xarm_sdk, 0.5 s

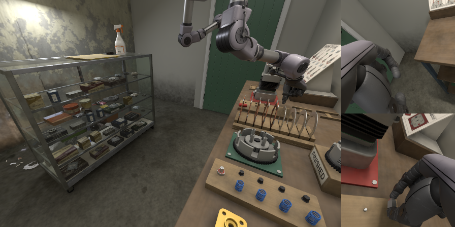R 378 -306 860, 2 1 -100, 97 25 2, 6, tips 14 30 125, 21 57 126, 5 44 65, -12 41 58, -27 39 53. L 430 315 1086, 0 0 -100, -100 0 0, 13, tips 15 -27 109, 23 -66 110, 5 -43 74, -11 -40 66, -27 -37 59. Base. Camera -423 -792 1143, 27 85 -46, 95 -30 1
right.set_servo_cartesian([377.7, -305.7, 860.1, 178.7, -0.3, 104.2])
right.set_gripper_position(49)
right.move_thumb(14.1, 30.2, 124.5)
right.move_index(21.3, 57.1, 125.9)
right.move_middle(5.0, 44.5, 64.7)
right.move_ring(-11.6, 41.5, 57.6)
right.move_little(-27.5, 39.1, 52.5)
left.set_servo_cartesian([430.2, 315.2, 1086.5, 179.8, -0.2, -89.8])
left.set_gripper_position(115)
left.move_thumb(15.3, -26.8, 108.6)
left.move_index(22.7, -66.4, 109.7)
left.move_middle(5.0, -43.1, 73.8)
left.move_ring(-11.3, -40.0, 65.7)
left.move_little(-27.0, -37.5, 59.3)
base.move(0.0, 0.0, 0.0)

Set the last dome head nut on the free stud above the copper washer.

right.set_servo_cartesian([349.0, -316.8, 861.5, 178.6, -0.3, 100.0])
right.set_gripper_position(0)
right.move_thumb(15.8, 38.9, 121.9)
right.move_index(20.4, 49.2, 123.4)
right.move_middle(5.0, 44.6, 64.8)
right.move_ring(-11.4, 40.7, 58.3)
right.move_little(-27.1, 38.4, 53.2)
left.set_servo_cartesian([430.4, 315.1, 1086.5, 179.9, -0.1, -89.8])
left.set_gripper_position(117)
left.move_thumb(15.5, -27.2, 108.1)
left.move_index(22.9, -66.4, 109.7)
left.move_middle(5.0, -43.3, 73.6)
left.move_ring(-11.5, -40.1, 65.4)
left.move_little(-27.1, -37.8, 58.9)
base.move(-0.1, -0.3, 0.0)
